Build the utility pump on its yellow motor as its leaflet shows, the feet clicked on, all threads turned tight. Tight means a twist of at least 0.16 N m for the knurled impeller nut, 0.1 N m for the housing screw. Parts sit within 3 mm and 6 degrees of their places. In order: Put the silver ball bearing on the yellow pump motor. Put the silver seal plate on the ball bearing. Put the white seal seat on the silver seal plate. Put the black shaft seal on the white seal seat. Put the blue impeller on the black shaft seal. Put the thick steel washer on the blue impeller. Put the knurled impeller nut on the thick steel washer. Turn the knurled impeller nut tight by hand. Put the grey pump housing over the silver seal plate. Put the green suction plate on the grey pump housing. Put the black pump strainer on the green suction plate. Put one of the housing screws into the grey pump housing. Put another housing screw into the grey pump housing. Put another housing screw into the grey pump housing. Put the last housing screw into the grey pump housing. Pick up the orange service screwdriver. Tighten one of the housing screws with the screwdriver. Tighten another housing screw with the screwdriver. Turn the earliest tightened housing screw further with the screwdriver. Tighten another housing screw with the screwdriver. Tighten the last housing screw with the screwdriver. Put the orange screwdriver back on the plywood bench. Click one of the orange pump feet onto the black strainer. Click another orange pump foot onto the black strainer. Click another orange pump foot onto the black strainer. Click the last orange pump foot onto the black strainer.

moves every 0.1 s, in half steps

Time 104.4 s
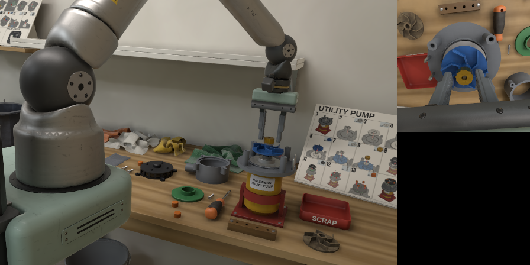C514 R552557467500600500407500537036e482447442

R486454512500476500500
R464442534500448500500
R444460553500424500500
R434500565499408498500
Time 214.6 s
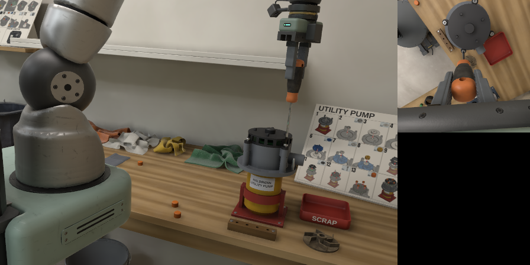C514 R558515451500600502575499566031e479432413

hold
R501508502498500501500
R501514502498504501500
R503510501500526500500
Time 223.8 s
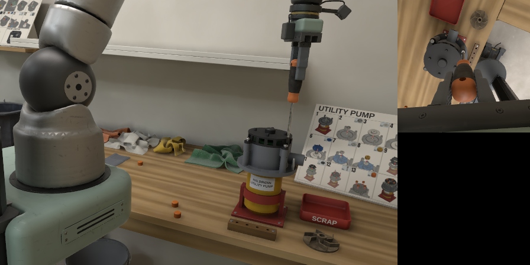C514 R560515451501600500518499402031e476434423

R498500501498382501500
R498500501498384501500e504498487
R499500503500382500500
R496500502500382500500
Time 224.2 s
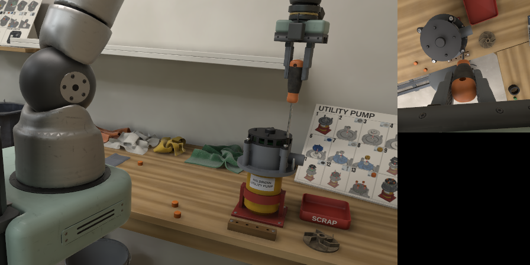C514 R559515452501600500588499452031e477433420

R499500498500382500500
R498500501500382500500
R498500501499386498500
R497500499499406498500
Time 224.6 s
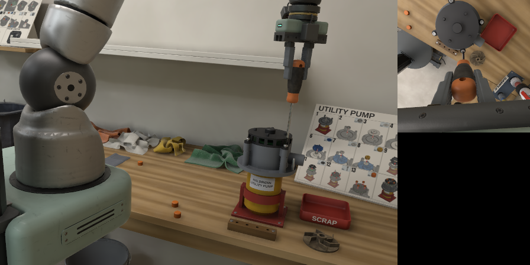C514 R559515452501600501593498538031e478433416

R499500498500430500500
R500500500500460500500
hold
hold
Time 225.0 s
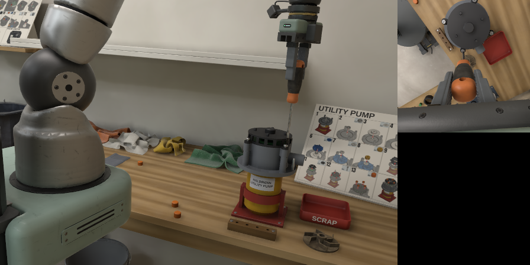C514 R559515451501600501575498566031e479433414

hold
R500500500501500502500
hold
R500502500
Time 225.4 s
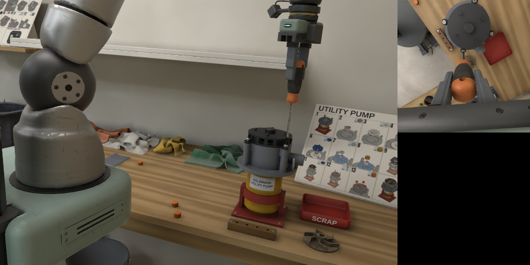C514 R559515451500600502575499566031e479433414

hold
hold
hold
R500506500
R500512500498506501500
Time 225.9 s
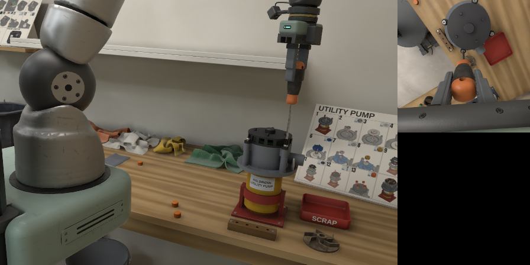C514 R559516451500600501575499566031e479433414

R500510500498528501500
R500504500500554500500
R500504500500584500500
R503504501498608501500
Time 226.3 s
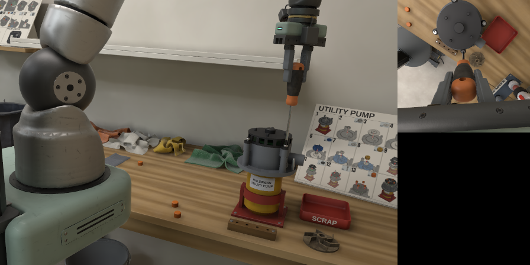C514 R559517452501600501597499523031e479433416

R503504501498618501500
R502504499500620500500e491504527
R502504499500620500500
R502504499498620501500
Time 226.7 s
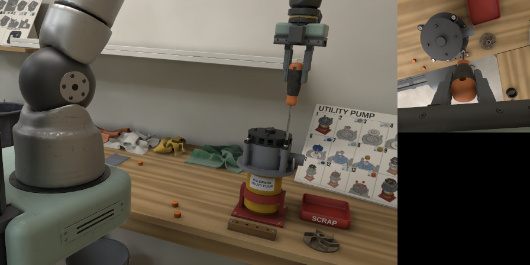C514 R559517452501600500579499438031e477434421

R502504499498618501500
R501504497497618499500
R501504497497620499500
R501504497498620501500
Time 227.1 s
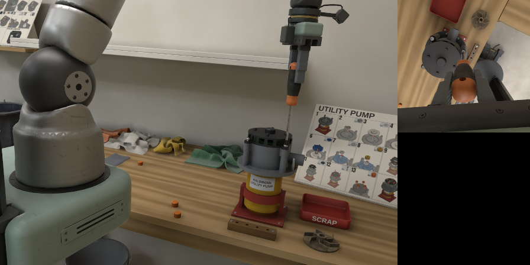C514 R559517451500600499502499400031e476435425

R501504497500620500500
R498504496497620499500
R499504498497620499500e491512534
R498504496498620501500
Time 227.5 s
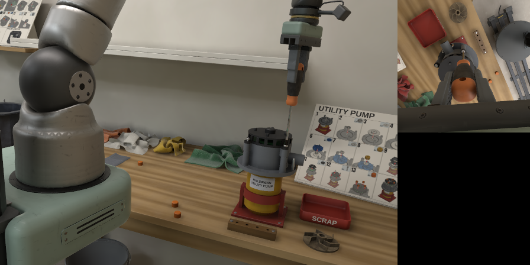C514 R559517451499600500423499436031e474437431

R499504498498620501500
R499504498498618501500
R497504499497618499500
R497504499497620499500e487520540
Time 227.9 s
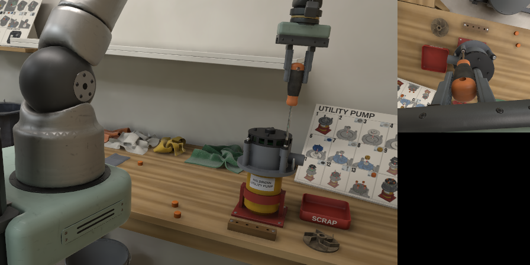C514 R559517451499600501402499520031e472440437

R497504499498620501500
R498502501498612501500
R498494501498570501500
R497484499498516501500
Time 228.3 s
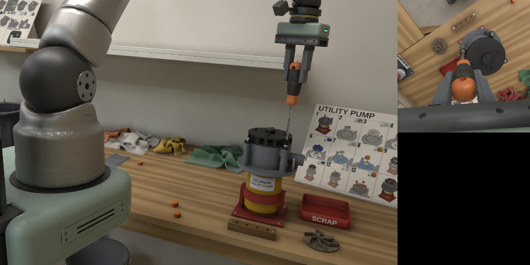C514 R559516451499600501433498574031e470443444

R499486498498454501500
R502494499500408500500
R504500500502386499500
R504500498502382499500
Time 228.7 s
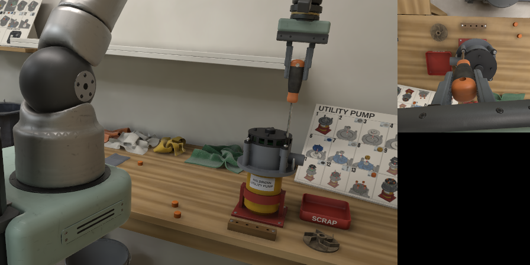C514 R559515451499600500401499515031e472440438

R502498499500382500500
R501498502500384500500e508490476
R501500502501384502500
R501500502501382502500
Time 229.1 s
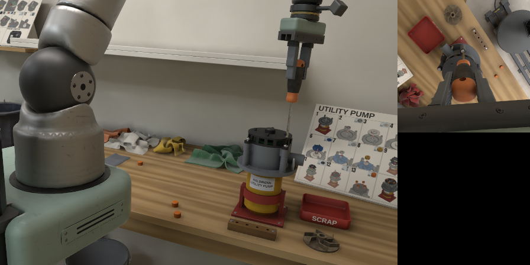C514 R559515451499600499426498432031e474437432

R502500499502382499500
R501500502502382499500
R501500502500382500500
R501500502500384500500
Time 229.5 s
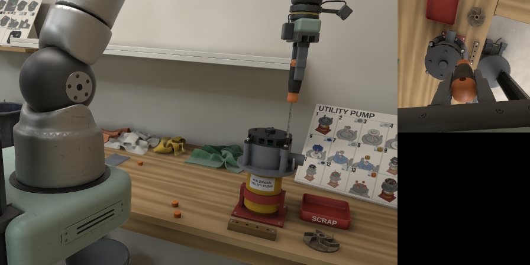C514 R560515451500600499507499400031e475435426

R499500503500384500500
R498500501500382500500
R498500501500382500500
R498500501500382500500
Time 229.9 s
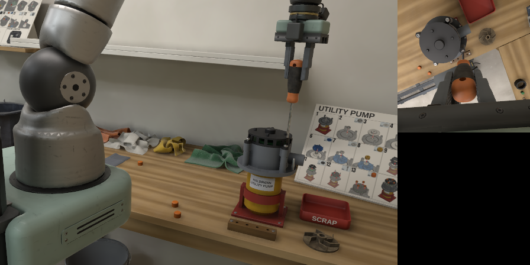C514 R559515451501600500582499442031e477434421

R498500501500382500500
R498500501500382500500
R498500501500382500500
R498500501501386502500e504498491
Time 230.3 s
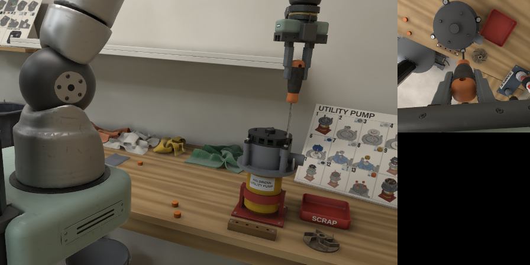C514 R559515452501600500596499528031e478433416

R497500499501404502500
R497500499500430500500
R499500498502462499500
hold
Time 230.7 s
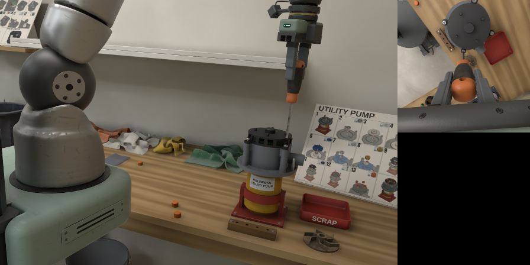C514 R559515451500600502575499566031e479433415

R500500500500498500500
hold
hold
R501508502
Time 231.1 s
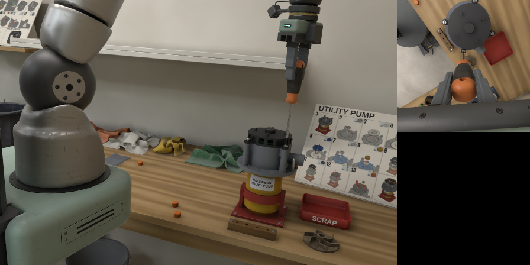C514 R559515451500600501575499566031e479433415

R501514502499504498500
R501510502499526498500
R500504500499554498500
R503504501500586500500
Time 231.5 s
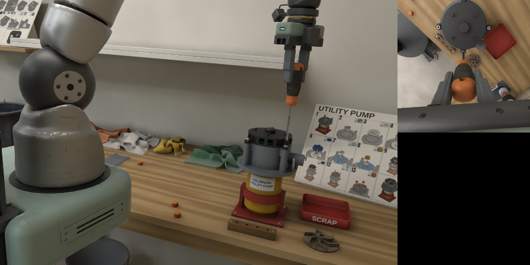C514 R559517452501600501591499542031e479433416

R503504501500608500500
R504504500500616500500
R504504498499618498500
R504504498499620498500
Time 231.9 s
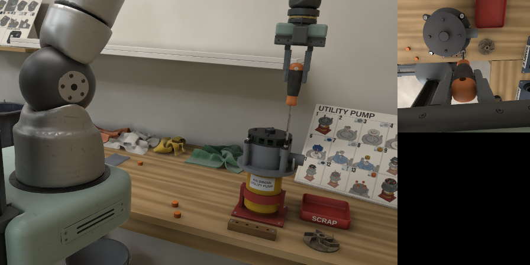C514 R559517452501600500591499459031e478434420

R504504498499620498500
R504504498499620498500
R503504496499620498500
R501504497499620498500e490510530
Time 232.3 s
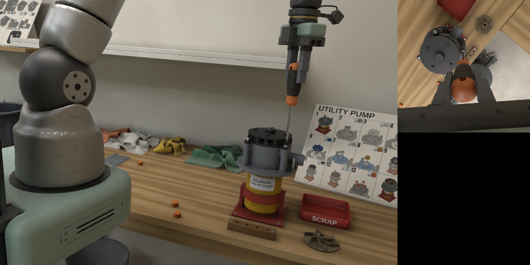C514 R559517451500600499524499403031e476435424

R501504497499620498500
R501504497497618499500
R501504497499618498500
R500504496499620498500
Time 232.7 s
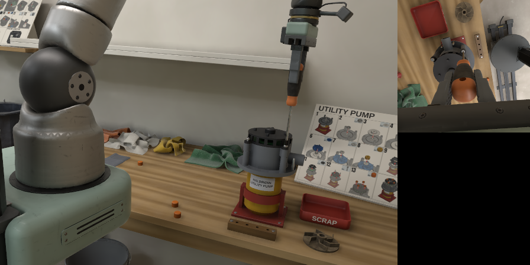C514 R559517451499600499440499420031e475437430

R499504498497620499500
R499504498498620501500e490514537
R499504498499620498500
R497504499497620499500
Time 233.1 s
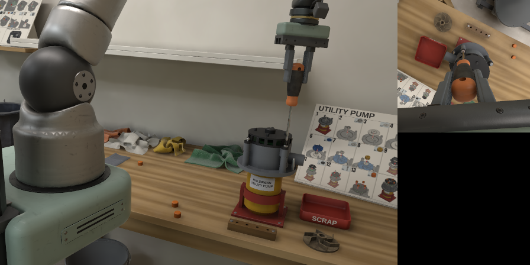C514 R559517451499600500400499497031e473439436

R499504498498620501500
R499504498500620500500
R497502499497610499500
R498494501497570499500
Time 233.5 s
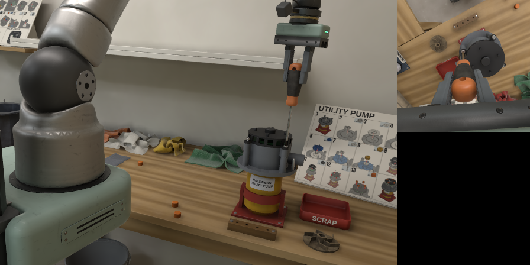C514 R559517451499600501430499571031e471443443

R500484500497518499500
R501486497500458500500e502494490
R502494499501412502500
R502500499500394500500
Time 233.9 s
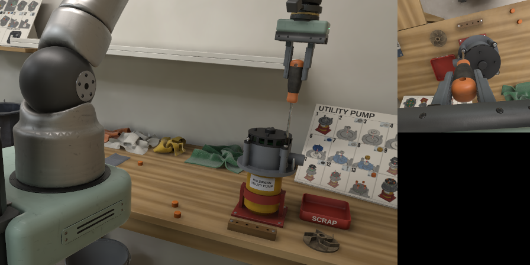C514 R559515451498600500412499548031e471442442

R502500499500392500500
R500500500500390500500
R503500501500390500500
R503498501500390500500
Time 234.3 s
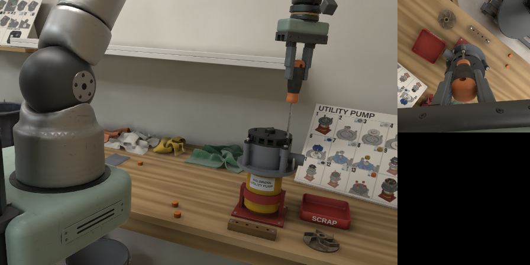C514 R559515451499600499410499457031e473438434

R503498501501390502500
R501500502501390502500
R501500502500390500500
R501500502500390500500
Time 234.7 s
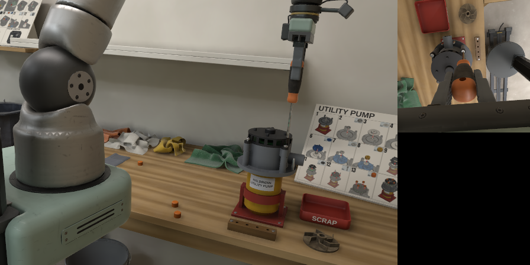C514 R559515451500600498471498404031e475436428

R500500500500390500500
R501500502500390500500
R499500503500394500500e503496487
R499500503500412500500
